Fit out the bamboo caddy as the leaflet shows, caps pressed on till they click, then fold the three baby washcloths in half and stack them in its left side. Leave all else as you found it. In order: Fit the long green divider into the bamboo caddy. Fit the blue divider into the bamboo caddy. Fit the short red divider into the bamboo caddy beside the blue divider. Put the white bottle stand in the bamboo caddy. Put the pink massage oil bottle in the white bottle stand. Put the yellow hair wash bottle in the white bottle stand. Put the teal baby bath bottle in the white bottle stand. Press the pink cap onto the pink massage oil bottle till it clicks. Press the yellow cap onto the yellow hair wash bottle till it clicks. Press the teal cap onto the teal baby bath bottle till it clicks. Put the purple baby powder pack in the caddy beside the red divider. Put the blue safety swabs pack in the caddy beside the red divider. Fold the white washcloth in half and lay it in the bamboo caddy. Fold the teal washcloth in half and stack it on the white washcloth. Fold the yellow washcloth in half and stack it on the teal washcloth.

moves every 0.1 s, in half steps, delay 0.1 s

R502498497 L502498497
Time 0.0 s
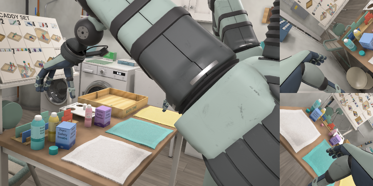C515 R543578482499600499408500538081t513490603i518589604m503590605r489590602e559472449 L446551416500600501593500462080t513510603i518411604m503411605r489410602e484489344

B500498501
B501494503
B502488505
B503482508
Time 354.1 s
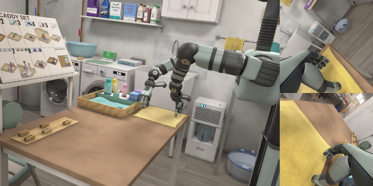C515 R519612601500600500458500409055t512505605i520573606m505573605r492534556e583524616 L565612583500600500458500409055t512495604i518427605m503427605r490426602e551521506

R503516499 L500516500
R503514499 L501514498
R504512498 L501512498
R502508497 L501510498
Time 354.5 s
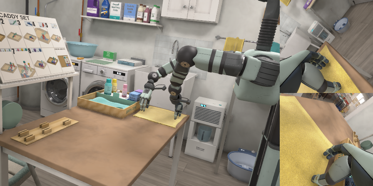C515 R519616601500600500458500409055t512505605i520573606m505573605r492534556e583529616 L565616583500600500458500409055t512495604i518427605m503427605r490426602e552523507

R502506497 L501506498
L501502498
hold
hold
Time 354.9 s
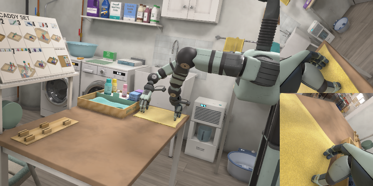C515 R519618601500600500458500409055t512505605i520573606m505573605r492534556e583530616 L565618583500600500458500409055t512495604i518427605m503427605r490426602e552525507

L502500497
R504500498 L502502497
R504504498 L501504498
R502506497 L501506498m501499500
R501504498 Lm501499501
R503506499m500501500 L502504497i500499501
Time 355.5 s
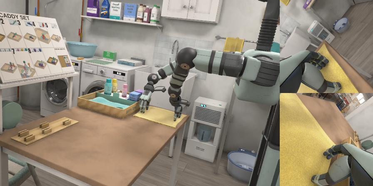C515 R519619601500600500458500409055t513505605i520573606m505573605r492534556e583531616 L565618583500600500458500409055t512495604i518427605m503427605r490426602e552525507

Lt501500501
Ri499501499 L502506497
Rt500501500i499500500m500499500 Lt500498500i500501500m500501500r500501500
Rt500505500i499499500m500498500 Lt500495500r500505500
Rt501514499i499494500m500493499r500500498 Lt501485499i499506500m500504500
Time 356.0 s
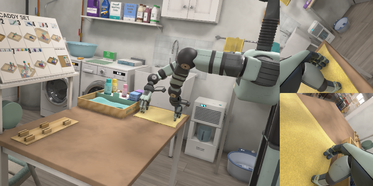C515 R519619601500600499458499409055t513505605i520573605m505573605r492534556e583532616 L565618583500600501458501409055t512495605i518427606m503427605r490426602e552525507

Rt501522498i499490500m500489499 Lt502476497i499511499m500507499r500504500
Rt502527496i499487499m500486498r500500497 L501504498t502471494i499516498m500509498r500503500
R503506499t501522495i499486498m500487498 Lt502476494i500516498m501511499r500505500
Rt500511497r500500498 L502506497t501488496m501509499r500506500
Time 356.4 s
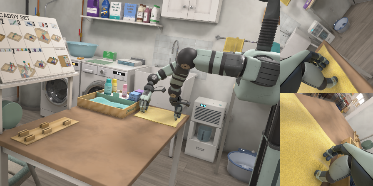C515 R519619601500600499458499409033t514521604i520568605m505564604r492534554e583532616 L565618583500600501458501409031t513477603i517434605m503432604r490432602e552525507

R504504500t499499500i500494499m500498500r500500499 Lt500502501i500505499m500504500r500503500
R505502503503500499500t499486503i500501500m500506501r500500502 Lt499515505i500498501m500498501r500499500
R505502503t499480503i500505501m500509502r500500503 Lt499522505i500494501m500495501r500496500
Rt499482503i500505501m500509502r500500503 Lt499520503i501493501m500494501
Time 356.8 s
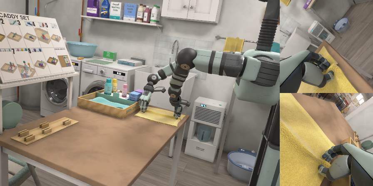C515 R519619601500600499458499409021t513528602i520563604m505559603r492534552e583532616 L565619583500600501458501409019t514470601i517439605m503438604r490436602e552526507

Rt499485502m500508502 Lt499517501i501493500m500494501
Rt500488501i501504501m500507502 Lt499515500i501492500m500495501
Rt500490500i501505500m500507501 Lt499514500i501492500m500495501
Lt500512500
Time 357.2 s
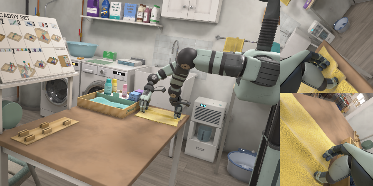C515 R519619601500600500458500409041t513512605i520566605m505566605r492534555e583532616 L565618583500600501458501409038t513485604i518435605m503434605r490432602e552525507

R504506498t500493499m500506501 Lt500510500i500494500m500495501
Rt499500500i500501501m500501501 Lt500502501i500499501m500499501r500501500
Rt500506500i500498500m500499500 L502504497t500495500i500502500m500500501r500504500
Rt501519498i499492499m500492498r500500498 Lt501482498i500509499m500504500r500506500
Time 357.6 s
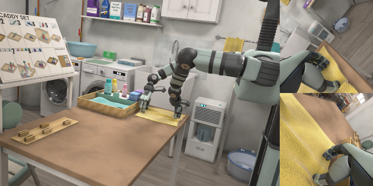C515 R519619601500600500458500409047t513508604i520567605m505567605r492534555e583532616 L565618583500600501458501409046t512491604i518432605m503434605r490433602e552525507

Rt502531493i499486497m499487496 Lt502471494i499515498m500507499
Rt503535489i498482496m499483495r500500497 Lt503465489i499520496m500511497r500504500
Rt502523492i499484497m500487497 Lt502477492m500512498r500505500
Rt500505499i499491499m500494500r500500498 L500504496t501495499i500507499r500508500
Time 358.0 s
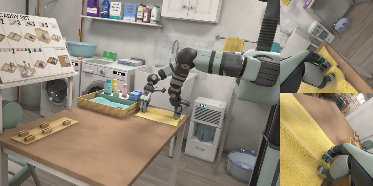C515 R519619601500600500458500409010t514534600i519557604m505556602r492534553e583532616 L565619583500600501458501409012t514466600i517445604m503438604r490438602e552525507

Rt499496503i500495500m500497501r500500498 L500504496t500504503i500502500m500505500r500508500
R506506501t499495503m500497501r500500498 Lt499506504i500501501m500504501r500507500
Rt499494503i500496500m500498501r500500498 L500506496t499508504m500503501
Rt499496502i500497500 Lt499507503i500500501
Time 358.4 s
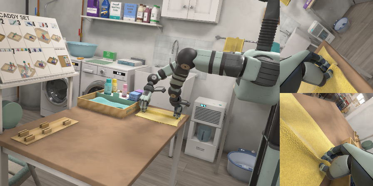C515 R519619601499600500458499409008t514534601i519554604m505553603r492534551e583532616 L565619583500600501458501409006t514465600i517448604m503444604r490447603e552526507

Rt499494501i500499500m500501500r500500501 Lt500507502i501497501m501500500r500499500
Rt499490502i501504500m500506501r500500504 Lt499511502i501493501m500496500r500493500
R505506503t499487502i501507501m500509502r500499505 Lt499513502i501490501m500494501r500491500
Rt499488502i501508501m500509502r500500504 Lt499513501i500489501m500494501r500491500
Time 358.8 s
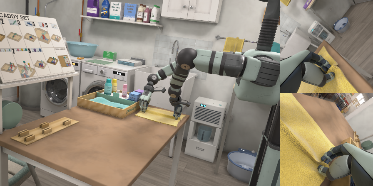C515 R519619601499600500458499409014t513528603i519554605m505554604r492534551e583532616 L565619583500600501458501409012t513471603i517448604m504444604r490447603e552526507

Rt499489501i501508501m500508502 Lt499514501i500489501m500494501
Rt499490501i501508501m500508502 L501506498t499514501i500490501m500494501
R504506498t500490501i501508501 L501504498t500513502i500490502m500494502
Rm501508501 Li500490502m500494502
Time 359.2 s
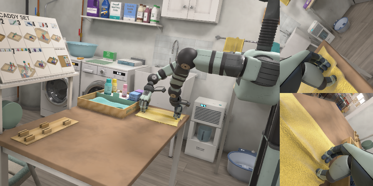C515 R519619601500600500458500409026t513520604i520558605m505559605r492534555e583532616 L565619583500600501458501409025t513479603i517442604m504441604r490438603e552525507

Rt500493500i500507500 Lt500510501
Rt500498500i500503500m500504501 Lt500502501i501497501m500499501r500502500
Rt500507499i500498500m500498500 Lt500495500i500502500m500501500r500505500
R504504498t501516497i499493499m500493499r500500498 Lt501487498i500507499m500503500r500506500
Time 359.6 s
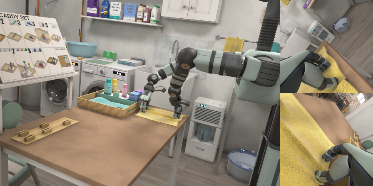C515 R519619601500600500458500409033t513516604i520561605m505562605r492534555e583532616 L565618583500600501458501409032t513484605i517439605m504438605r490438603e552525507

Rt502527493i499488498m500488497 L502506497t501479494i500511497m500506498r500505500
Rt504532487i498484495m499484494r500500497 L502504497t502477494i500512497
R504504500t502521491i499486496m499487496 Lt502482494i500510497m500508498r500503500
Rt501508497i499491498m500492498r500500498 Lt501494498i500505499r500503500
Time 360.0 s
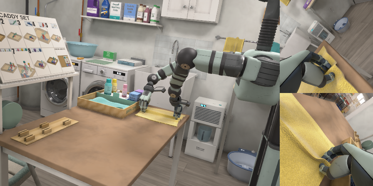C515 R519619601500600500458500409005t514537600i519554604m505554603r492534553e583532616 L565619583500600501458501409010t513467601i517448603m504441604r490444603e552525507

R504504500t500501500i500495499m500495499r500500498 L502504497t500500501i500502500m500504500r500504500
Rt500499502i500496500m500496500r500500498 Lt499503502i500501501
Rt499497502i500497500m500497500r500500498 L501504498t499504502i500500501m500501501r500504499
Rt499496502i500498500m500498500r500500498 L501506498t499505502
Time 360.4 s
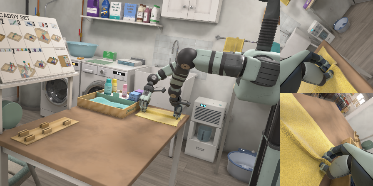C515 R519619601499600500458500409005t514536601i519553604m505553604r492534550e583532616 L565619583500600501458501409005t514465601i517449604m504446604r490447603e552525507

R505508503t499497501m500498500r500501499 Lr500503500
Rt500497501i500499500 L500506496t500504502m500500501r500502500
Rt500496501i500500501m500500501r500500501 Lt500505501i500497501r500499500
R505506503t499494502i500502501m500502501r500499504 Lt499507502i500496501m500498501r500496500
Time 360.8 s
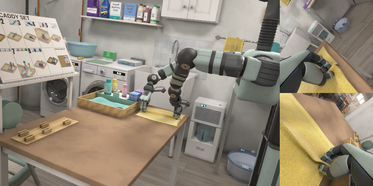C515 R519619600499600500458499409008t513532603i519552604m505553604r492535549e583533616 L565619583500600501458501409006t513468603i517450604m504447604r490451602e552526507

Rt499492502i500503501m500503501r500499505 Lt499509502i500494501r500493500
Rt499492501i501504500r500500505 Lt499509502m500498501
Rt500492501m500503501 Lt499510502i501493502m500497501
Rt500492501i501504501m500503501r500500502 L500504496t499511501
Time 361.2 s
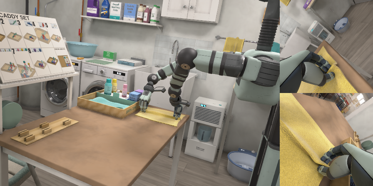C515 R519619601499600500458500409013t513528604i519553605m505554604r492534554e583533616 L565619583500600501458501409010t513470603i517448604m504446604r490445602e552525507

Rm500503501 Lt499512501i501493501
Rt500497501i500502501m500501501 L501506498t500505501i500497501m500500501r500502500
Rt500501500i500501500 Lt500496500i500501500r500505500
R504506500t501508498i500497499m500497499r500500498 Lt501487497i500505499m500502499r500506500
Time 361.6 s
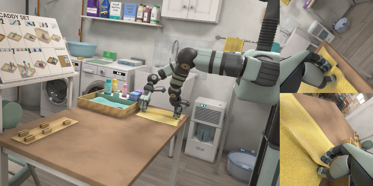C515 R519619601499600500458500409016t513525604i520554605m505554604r492534556e583533616 L565619583500600501458501409018t513476604i518446605m504446605r490444602e552525507

Rt501515495i499494498m500494497 Lt502479493i500510497m500504498
Rt502518494i499492498m499492497r500500497 L501504498t503475490i499513496m500506498
R506504501t503523489i498487496m499488495 Lt503480491i499513495m500506498r500501500
R506504501t503523487i498485494m499487494r500500498 L500504496t503479489i499515494m500507498r500501500
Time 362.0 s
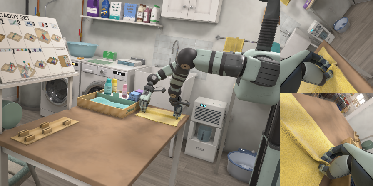C515 R519619600500600500458499409006t513534602i520552604m505552603r492534553e583533616 L565619583500600501458501409002t513464601i518450604m504448604r490450602e552525507

Rt504525486i498484494m499485494r500500498 Lt504477487i499517493m500508497r500502500
Rt504525485m499485493r500500498 Lr500502500
R505506503t504524486m500485493r500500498 L499506497t504480490i501516494r500502500
Rt503522488m502486494r500500498 Lt504483491i503514495m501506498r500502500
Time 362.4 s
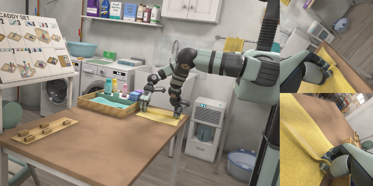C515 R519619600499600500458500409001t513537601i520550604m502550604r492534551e583532616 L565619583501600500458501409000t511463601i514450604m503449604r490452602e552525507

Rt502519490i498487495m502489495r500500498 Lt504485493
R506508501t502522488i497485494m500487494r500501498 Lt503482491i499515494m500507498
Rt502524487i497484494m500486493 L503504495t503479489i499517493m500508497r500501500
R506506501t503525485i497483493m501485492 Lt504476486i500519492m500509496
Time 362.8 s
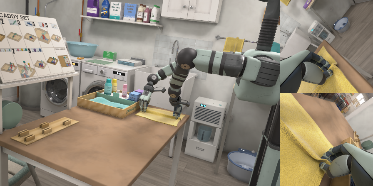C515 R519619600499600500458499409000t514537601i520550604m503549604r492534548e583533616 L565619583500600501458501409001t513463601i517450605m504449604r490453602e552525507

Rt503526484i497482493r500501499 L501506498t505474484i501521491m501510496
Rt503527483m499484491 Lt506473484
Rm502485492 Lt506473483m501510496r500501500
Ri499481492r500501500 Li502521490
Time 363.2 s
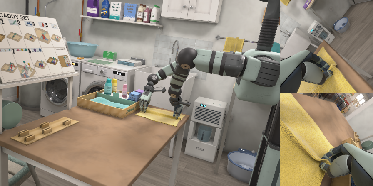C515 R519619600500600500458499409000t513537601i517550605m502548604r492535547e583532616 L565618583500600501458501409000t512463602i515450605m504450604r490454602e552525507

Lt505472483i501522490m500511495
Li501522490r500501500
hold
Rt503527483 Lt505472482
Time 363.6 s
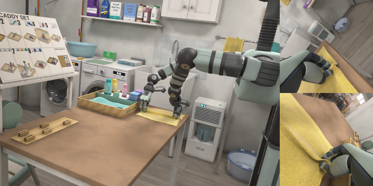C515 R519619600500600500458499409000t515537602i519550605m501545603r492536547e583533616 L565618583500600501458501409000t513463602i518450605m504450605r490455602e552525507

R505506503
R505502503 L503502495
R505498503 L503498495
R503494502t503527483 L504492498
R504486500 L504486498
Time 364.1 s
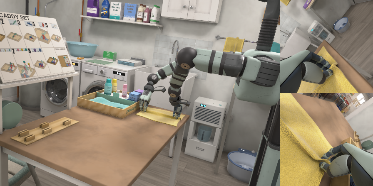C515 R519619601500600500458500409000t515537602i519550605m501545603r492536547e583532616 L565618583500600500458500409000t513463602i518450605m503450605r490456602e552525507

R505480499 L504480498r500501500
R504478498 L502478497
R505478496 L501478498
R502476497 L501480498
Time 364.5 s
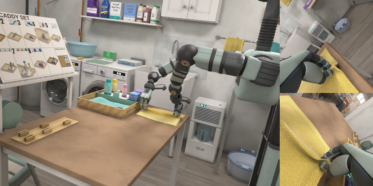C515 R519615601500600500458500409000t515537602i519550605m501545603r492536547e583528616 L565614583500600500458500409000t513463602i518450605m503450605r490456602e552522506

R502478497 L501480498
R502478497 L501478498
R504476498 L504476498
R504472498 L504472498
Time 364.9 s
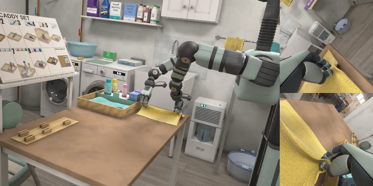C515 R519611601500600500458500409000t515538602i519550605m501545603r492536547e583523616 L565610583500600500458500409000t513463602i518450605m503450605r490456602e552519506

R504468498 L501468498
R502466497 L504468498
R504466498 L504466498
R504464498 L502466497
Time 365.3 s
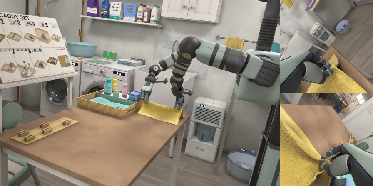C515 R519604601500600500458500409000t515538602i519550605m501545603r492536547e583518616 L565603583500600500458500409000t513463602i518450605m503450605r490456602e552514504

R504464498 L501466498
R504466498 L501466498
R504466498 L504466498e502482492
R504464498 L504466498e501488491
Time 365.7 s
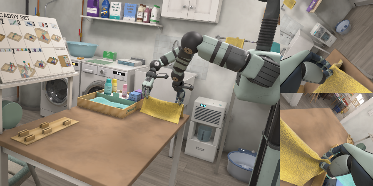C515 R520597601500600500458500409000t515538602i519550605m501545603r492536547e584512615 L565596582500600500458500409000t513463602i518450605m503450605r490456602e553508503

R504464498 L504466498
R503464499 L501466498
R503466502 L503464502
R505466503 L505466503
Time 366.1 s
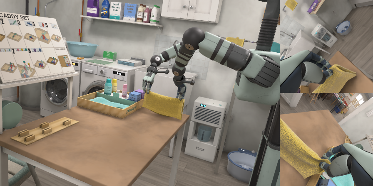C515 R520589601500600500458500409000t515538602i519550605m501545603r492536547e586506615 L566588583500600500458500409000t513463602i518450605m503450605r490456602e553504501

R508464507 L506466506
R508464510 L507466509
R509464512 L507466511
R510466515 L509466512
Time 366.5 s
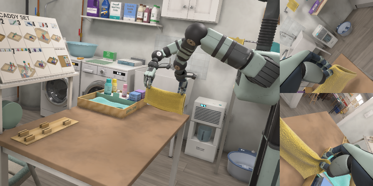C515 R521582603500600500458500409000t515538602i519550605m501545603r492536547e588501616 L567581585500600500458500409000t513463602i518450605m503450605r490456602e555500501

R509466517 L508466514499500502500
R509466517 L508468514
R510466518 L510468515
R510466518 L509468517
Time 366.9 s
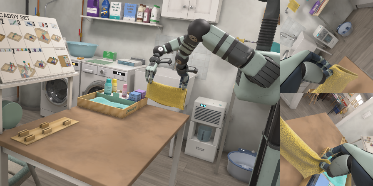C515 R522575607500600500458500409000t515538602i519550605m501545603r492536547e591497618 L568574588500600500458499409000t513463602i518450605m503450605r490456602e558496503

R509468517501502498500 L507468516
R510468515 L508470514
R511468513 L509472512
R509472512 L508474510
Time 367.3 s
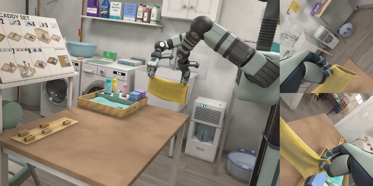C515 R524568612501600500458500409000t515538602i519550605m501545603r492536547e594494620 L570567592500600500458500409000t513463602i518450605m503450605r490456602e560493505

R507478511 L507478509
R506484506 L505484508
R504492500 L503490502
R504496498
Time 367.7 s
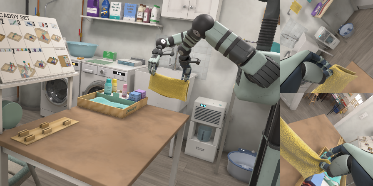C515 R525564614501600500458500409000t515538602i519550605m501545603r492536547e596493622 L571563594500600500458500409000t513463602i518450605m503450605r490456602e562491506

L500498496500500500500
R502498497
hold
hold
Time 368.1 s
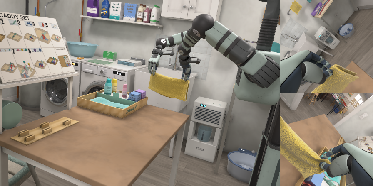C515 R525564614501600500458501409000t515538602i519550605m501545603r492536547e596492622 L571563594500600499458499409000t513463602i518450605m503450605r490456602e562490506

hold
hold
hold
hold
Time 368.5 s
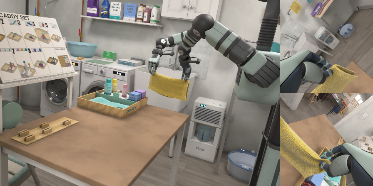C515 R525564614501600500458500409000t515538602i519550605m501545603r492536547e596493622 L571563594500600499458499409000t513463602i518450605m503450605r490456602e562490506

hold
hold
hold
hold
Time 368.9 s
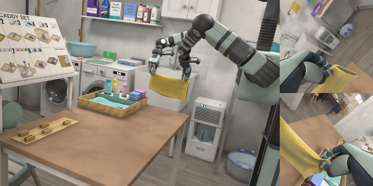C515 R525564614501600500458500409000t515538602i519550605m501545603r492536547e596493622 L571563594500600500458499409000t513463602i518450605m503450605r490456602e562490506

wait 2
B504501500
B510503500
B517505501
B523507501
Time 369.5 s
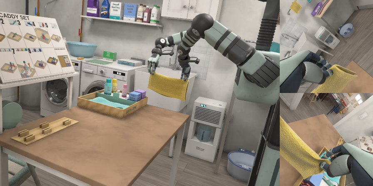C515 R523563614500600500458500409000t515538602i519550605m501545603r492536547e594493622 L568563594499600499458499409000t513463602i518450605m503450605r490456602e560490506

B529510502
B535512502
B540513502
B544513502
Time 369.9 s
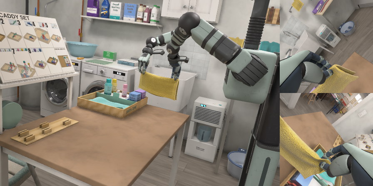C515 R508564613501600500458501409000t515538602i519550605m501545603r492536547e580493621 L553563593500600500458499409000t513463602i518450605m503450605r490456602e547491505

B547514502
B550516502
B552517503
B552516503
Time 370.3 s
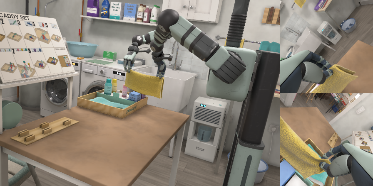C515 R485564611501600500459500409000t515538602i519550605m501545603r492536547e559493620 L531563592500600499459499409000t513463602i518450605m503450605r490456602e526490504

B551516503
B550516502
B547515502
B544514502
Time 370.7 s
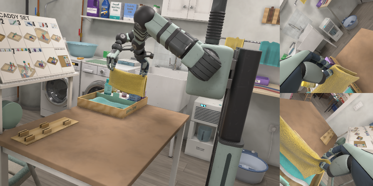C515 R461564609501600500459501409000t515538602i519550605m501545603r492536547e534492618 L507563590500600500460500408000t513463602i518450605m503450605r490456602e502490502

B540513502
B536511502
B530509502
B524507501
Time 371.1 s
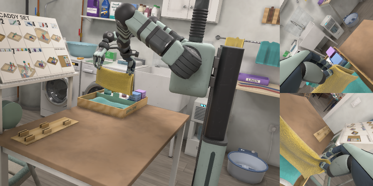C515 R442564607501600500460501408000t515538602i519550605m501545603r492536547e515492617 L488563588500600500460500408000t513463602i518450605m503450605r490456602e484490500

L505498499 B517506501
B510504500
hold
hold
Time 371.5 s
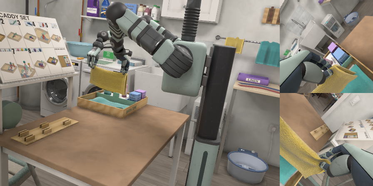C515 R435564606501600500460501408000t515538602i519550605m501545603r492536547e507492616 L481563588500600500460500408000t513463602i518450605m503450605r490456602e476490500

hold
hold
hold
hold
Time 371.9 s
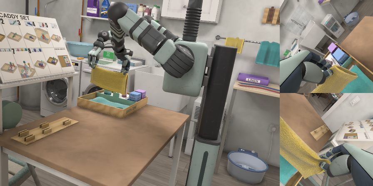C515 R436564607501600500460500408000t515538602i519550605m501545603r492536547e506492616 L482563588500600499460499408000t513463602i518450605m503450605r490456602e476490500

hold
hold
hold
hold
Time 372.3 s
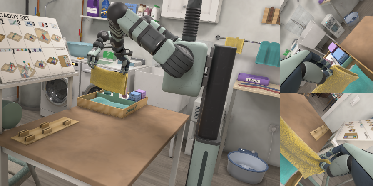C515 R436564606501600500460501408000t515538602i519550605m501545603r492536547e506492616 L482563588500600500460499408000t513463602i518450605m503450605r490456602e476490500

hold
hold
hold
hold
